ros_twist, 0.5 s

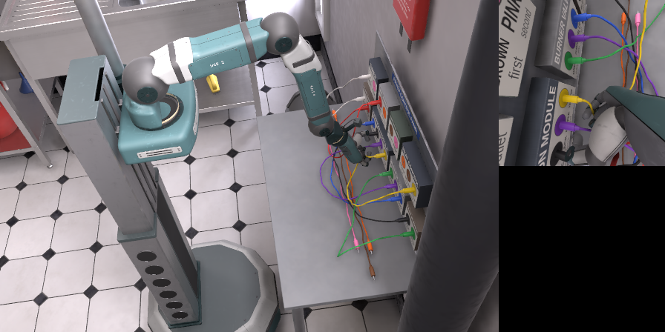R 655 84 116, 73 54 -41, -1 -60 -80, 18, tips 17 24 106, 17 70 107, 6 44 76. Camera 326 -975 1359, -4 64 -76, 99 -9 -13

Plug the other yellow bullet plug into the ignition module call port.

twist: {linear: {x: -0.009, y: -0.004, z: 0.002}, angular: {x: 0.00, y: 0.00, z: -0.01}}
gripper: {position: 0.023}
thumb: {thumb_x: 0.000, thumb_y: -0.006, thumb_z: 0.000}
index: {index_x: -0.001, index_y: 0.008, index_z: 0.001}
middle: {middle_x: 0.000, middle_y: -0.001, middle_z: -0.004}
